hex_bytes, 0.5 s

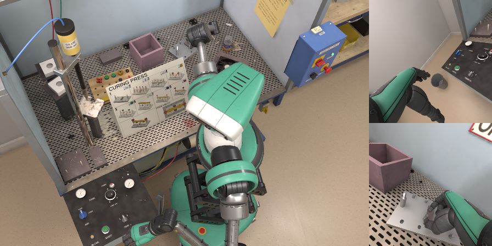R 95 1688 1566, -23 97 -11, -63 -6 77, 9, tips 15 29 124, 15 64 125, 6 44 73, -10 40 66, -21 39 59. L -112 1503 396, 0 100 0, 99 0 17, 96, tips 15 12 123, 21 -106 124, 4 -106 125, -13 -107 122, -28 -104 102. Base. Camera 1758, 3 86 52, 100 -4 0

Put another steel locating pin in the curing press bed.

83A7F27D6808543827E6B80080080080080080080A7FF80C800800800800800800800800800800800800000800800800800800800800800800800800800800800800800800800
